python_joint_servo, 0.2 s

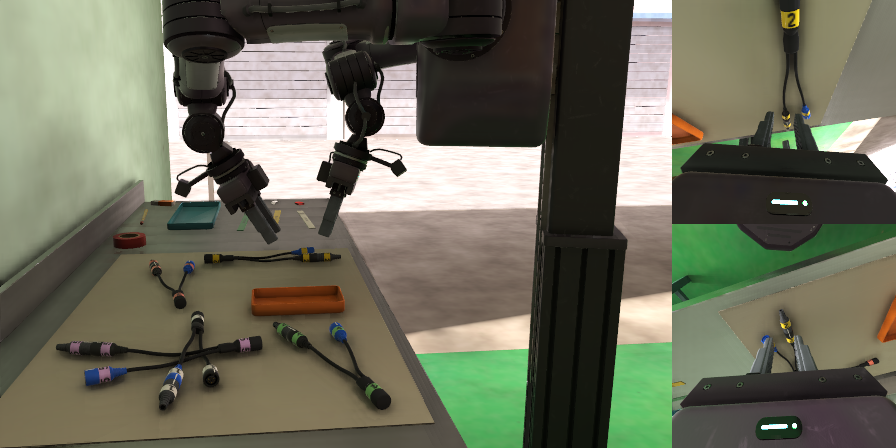R joints 81 33 -103 138 -78 -37 5, 306 -62 881, 30 16 -94, -16 98 12, 29. L joints 88 16 -105 84 -70 31 -13, 394 -14 882, -46 -24 -86, 18 -97 18, 29. Torso joints 728. Base. Camera 39 1026 1136, 22 -95 -22, -97 -22 0
right.servo_j([1.420, 0.579, -1.791, 2.417, -1.368, -0.648, 0.081])
right.gripper.move(0.029)
left.servo_j([1.542, 0.277, -1.838, 1.468, -1.229, 0.538, -0.222])
left.gripper.move(0.029)
torso.move(0.728)
base.move(0.000, 0.000, 0.000)

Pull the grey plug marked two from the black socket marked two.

right.servo_j([1.496, 0.477, -1.901, 2.404, -1.341, -0.624, 0.033])
left.servo_j([1.507, 0.218, -1.841, 1.438, -1.251, 0.546, -0.057])
